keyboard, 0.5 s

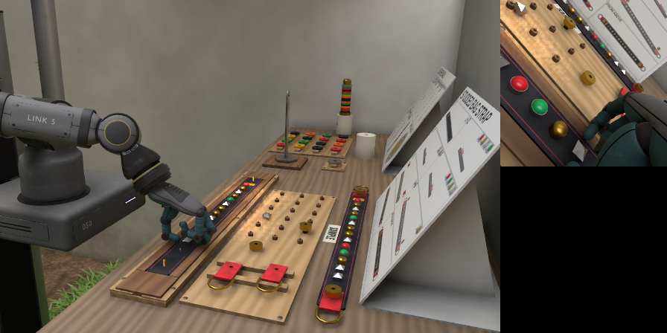R -102 344 689, 0 100 0, 97 0 -26, 16, tips 14 18 91, 14 59 92, 5 36 59. Base. Camera 1140, 0 28 96, 100 -1 0

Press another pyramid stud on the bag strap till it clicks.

> a2 r12 w1 x1 middle 0 0 1
